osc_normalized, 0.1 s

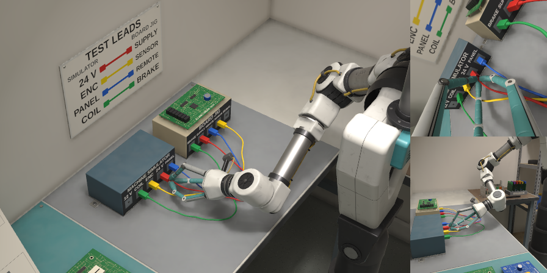R 573 -46 39, 89 0 -46, -46 0 -89, 4, tips 0 -10 199, 8 4 200, -6 3 201. Base. Camera -284 1001 1407, 44 -61 -66, -81 -59 1

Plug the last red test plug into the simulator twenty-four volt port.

[0.016, -0.003, 0.002, 0.000, 0.000, 0.000, 1.00, 0.000, 0.000, 0.000, -0.007, -0.002, 0.002, 0.008, -0.002, 0.001, 0.000, 0.000, 0.000]
